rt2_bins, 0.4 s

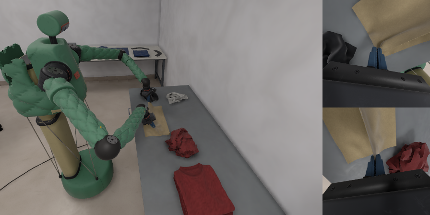R 690 -223 897, 47 1 -88, 88 0 47, 2. L 709 170 896, 15 0 -99, -69 -72 -10, 2. Base. Camera 492 -1208 1814, 20 79 -58, 98 -21 5

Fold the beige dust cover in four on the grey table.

0 95 127 95 129 111 128 254 98 128 96 128 119 127 255 128 128 128
